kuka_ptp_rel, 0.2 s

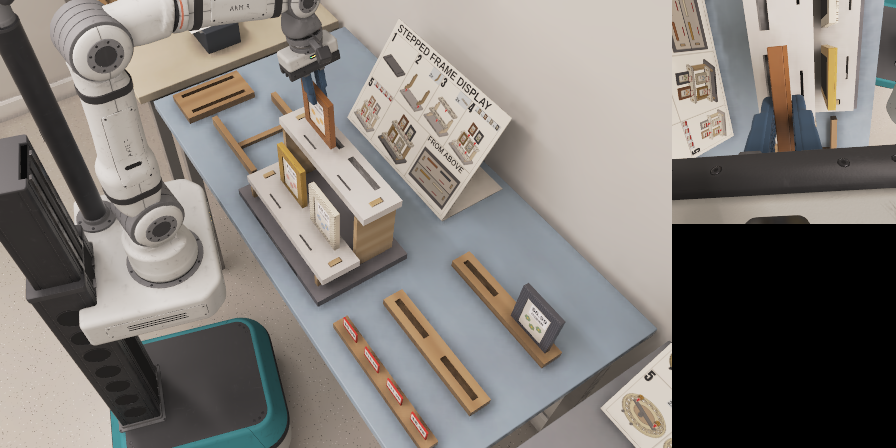R joints -21 -4 110 -9 69 98, 439 110 352, 12 -11 -99, -96 -28 -8, 14. Torso joints 510. Base. Camera 205 -872 1252, 16 58 -80, 96 -27 0

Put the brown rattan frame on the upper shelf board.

PTP_REL {A1 -1.07, A2 0.55, A3 -0.35, A4 -0.18, A5 -0.04, A6 1.30}
GRIP(0.5)
